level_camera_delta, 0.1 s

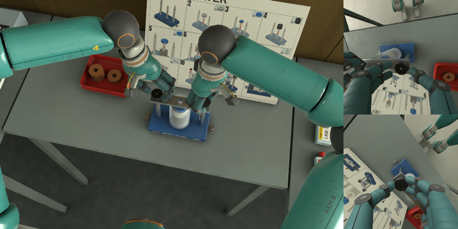R 85 735 365, 0 100 0, -75 0 -66, 20, tips 0 -20 145, 12 17 146, -12 17 146. L -39 731 391, 25 97 -5, -91 25 32, 34, tips 0 26 145, 12 -26 147, -12 -25 146. Base. Camera 905, 0 91 41, 100 0 0

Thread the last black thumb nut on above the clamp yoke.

R501501499500556500485t500519492i500486495m500485494 L500500500500500500499t500499500i500500500m500500500 B500500500
